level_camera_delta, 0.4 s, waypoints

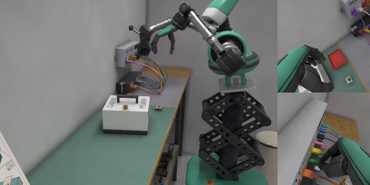R -2 340 1803, -36 93 9, 35 4 94, 0, tips 14 41 123, 16 54 126, 7 43 66, -10 40 59, -21 40 54. L 125 231 1406, 0 100 0, 98 0 -22, 61, tips 15 -9 125, 21 -85 126, 4 -85 125, -12 -86 122, -27 -87 110. Base. Camera 538, 0 30 95, 100 -1 0

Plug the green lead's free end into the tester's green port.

R494500501500503500501t504526487i507468484m500501497r500502497l500501498 L500500500500500500501t500500500i500501500m500500500r500500500l500500500
